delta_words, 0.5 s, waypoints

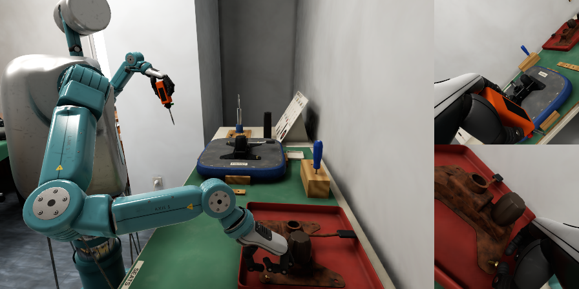R 90 450 434, 0 100 0, 99 0 -16, 6, tips 17 31 106, 18 62 108, 6 43 74. L -261 145 1226, 20 98 -6, -94 21 26, 36, tips 16 -22 124, 21 -72 126, 4 -73 125. Base. Camera 492, -2 32 95, 100 5 0

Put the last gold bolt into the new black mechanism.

R down 27 away 5 tipaway 0 open 1t500500500i500499499m500500500 L up 1 close 15t503470490i499523493m500507498 B500500500
